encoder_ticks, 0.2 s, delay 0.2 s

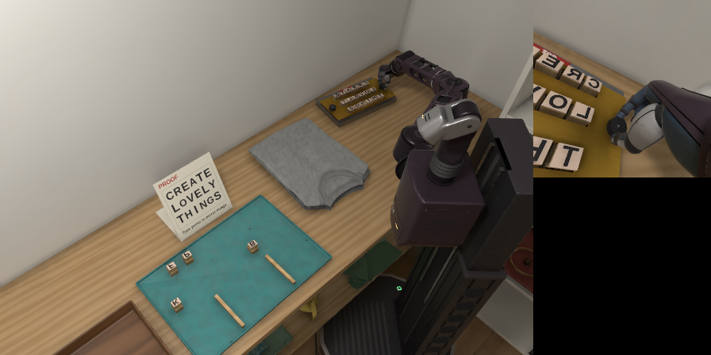R joints 96 129 -106 66 81 -42 17, 33 -752 45, 0 0 -100, 27 -96 0, 10, tips 7 22 104, 14 52 105, 6 37 57, -8 34 52, -17 33 47. Torso joints 593. Base. Camera 450 758 1246, 1 -65 -76, -100 -3 1
3136,3511,838,2798,2971,1575,2247,10,7,22,104,14,52,105,6,37,57,-8,34,52,-17,33,47,593,0,0,2048

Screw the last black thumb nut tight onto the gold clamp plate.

3073,3486,826,2852,2800,1521,2637,0,20,59,84,21,16,82,6,37,55,-8,34,49,-17,33,44,593,0,0,2048
